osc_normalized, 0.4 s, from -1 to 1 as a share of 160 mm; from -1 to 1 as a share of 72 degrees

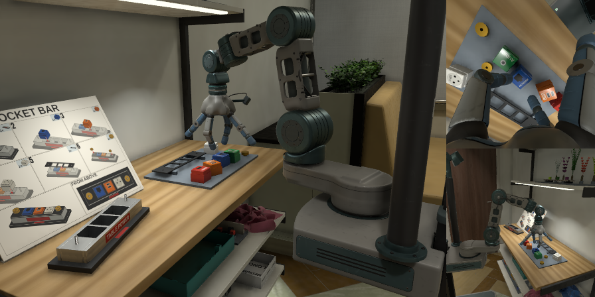R 548 -90 89, 1 0 -100, -7 100 0, 49, tips 0 -34 158, 124 0 138, 0 34 158, -124 0 138. Base. Camera -160 871 392, 56 -78 -26, -82 -58 -2

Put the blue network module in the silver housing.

[-0.044, -0.010, -0.020, 0.000, 0.000, 0.000, 0.39, 0.000, 0.000, 0.000, 0.000, 0.000, 0.000, 0.000, 0.000, 0.000, 0.000, 0.000, 0.000, 0.000, 0.000, 0.000]
